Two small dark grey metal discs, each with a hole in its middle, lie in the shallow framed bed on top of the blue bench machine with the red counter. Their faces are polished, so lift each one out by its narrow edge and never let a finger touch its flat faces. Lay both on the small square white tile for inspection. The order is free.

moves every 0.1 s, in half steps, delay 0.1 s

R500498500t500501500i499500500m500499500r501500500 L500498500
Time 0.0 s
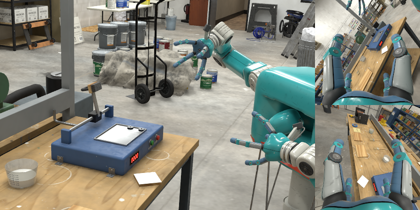C518 R530580647435540435450541576126t500427623i572500623m500572623r428500623e579591745 L572616555443507582582511556126t500573623i573500623m500427623r427500623e651665498

R490498506502502499500t500509500i491500500m500491500r509500500
R474498516503504501500t500512500i488500500m500488500r512500500
R474500518503504501500t500511499i489500499m500489499r511500499
Rt500508499i490500499m500490499r510500499
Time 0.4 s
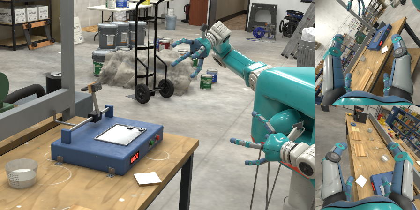C518 R526581649434541437451540577111t500438623i562500624m500562624r438500624e579591745 L572616555443507582582511556126t500573623i573500623m500427623r427500623e650665498

Rt500506500i489500500m500489500r511500500
Rt500505500i488500500m500488500r512500500
Rt500505500i488500500m500488500r512500500
Rt500506500i488500500m500488500r512500500
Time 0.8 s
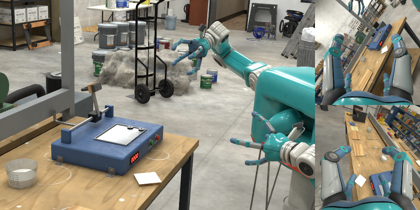C518 R525581650433541438452540578090t500446623i549500623m500549623r451500623e579591745 L572616555443507582582511556126t500573623i573500623m500427623r427500623e650665498

R500496500t500508500i488500500m500488500r512500500
R502494499t500509500i488500500m500488500r512500500
Rt500509500i488500500m500488500r512500500
Rt500511500i495500500m500495500r505500500
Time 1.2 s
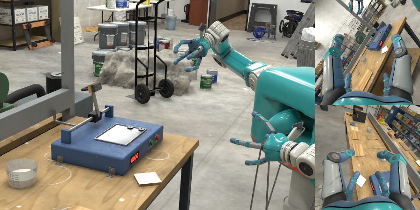C518 R525580650433541438452540578066t500455623i535500623m500535623r465500623e579591745 L572616555443507582582511556126t500573623i573500623m500427623r427500623e650665498

Rt500512500i495500500m500495500r505500500
Rt500512500i497500500m500497500r503500500
Rt500503499i492500498m500492498r508500498
R501498502t500501500i498500500m500498500r502500500
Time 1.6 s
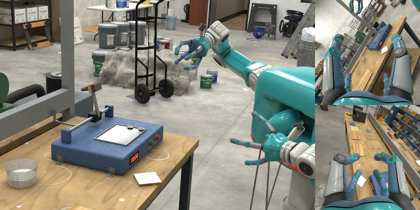C518 R525580650433541438452540578046t500469623i529500623m500529623r471500623e579591745 L572616555443507582582511556126t500573623i573500623m500427623r427500623e650665498

R494498506502502499500t500504499i495500498m500495498r505500498
R481500514503504498500t500513497i486500495m500486495r514500495
R463504525506506499500t500502501i502500501m500502501r498500501e496508500
R446510535509508499500t500498501e490516499
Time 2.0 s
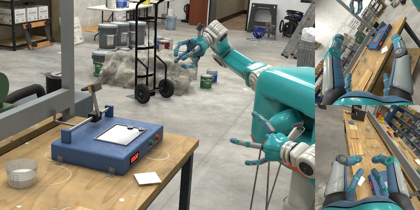C518 R522581652433543440454539580029t500477621i519500620m500519620r481500620e579591745 L572616555443507582582511556126t500573623i573500623m500427623r427500623e650665498

R432516546511510498500e489516497
R421528559515512493500e489516497
R412542572518512491500e485520495
R409556581523512488500e482520494
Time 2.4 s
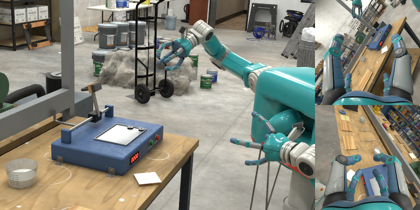C518 R506586663430550449461532586041t500472623i527500623m500527623r473500623e577594745 L572616555443507582582511556126t500573623i573500623m500427623r427500623e650665498

R408572588526512484500e482520494 L501498502
R414588594529510482500e481520493
R424602598533508478500e475522489
R436612599536506474500e477522488
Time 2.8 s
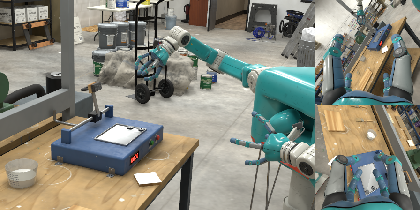C518 R487604683434567467471518594042t500472623i527500623m500527623r473500623e573598743 L572616555443507582582511556126t500573623i573500623m500427623r427500623e651665498

R452616599535502472500e477518488
R467618597533498470500e479518489
R480614591532496469500e478518487
R492604584530494468500e477518486
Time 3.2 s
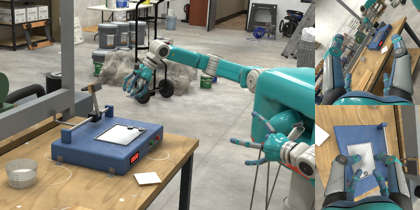C518 R477631705451586487473499596042t500472623i527500623m500527623r473500623e568603741 L572616555443507582582511556126t500573623i573500623m500427623r427500623e650665498

R503592578528494469500
R508578568526494473500
R513562556520494476500
R514546546514494480500
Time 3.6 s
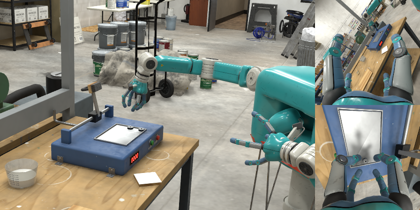C518 R478650722472596503466487593042t500472623i527500623m500527623r473500623e563606738 L572616555443507582582511556126t500573623i573500623m500427623r427500623e651664498

R512532535510496485500
R508518521506498491500
R504506507
hold
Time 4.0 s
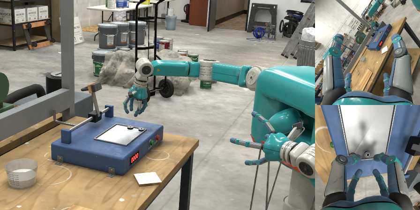C518 R480657728481598509463485591042t500472623i527500623m500527623r473500623e561608737 L572616555443507582582511556126t500573623i573500623m500427623r427500623e651664498

hold
R499508505500500500500
R495522510501500497500
R490536515495500489500
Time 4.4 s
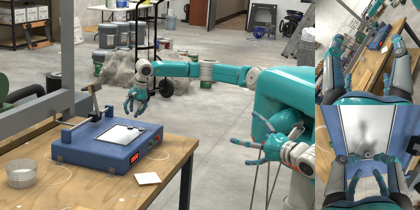C518 R480659729482598509462485591042t500472623i527500623m500527623r473500623e561608736 L572616555443507582582511556126t500573623i573500623m500427623r427500623e651664498

R490542518491500482500
R490542515490500480500
R492538514491500482500
R495530510492500486500
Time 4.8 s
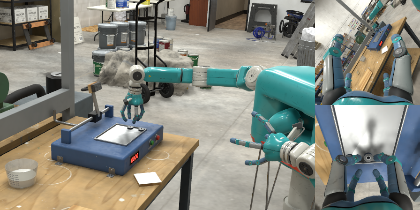C518 R478668732494600503461495592042t500472623i527500623m500527623r473500623e554613730 L572616555443507582582511556126t500573623i573500623m500427623r427500623e651664498

R497522507495500491500
R499512505
hold
hold
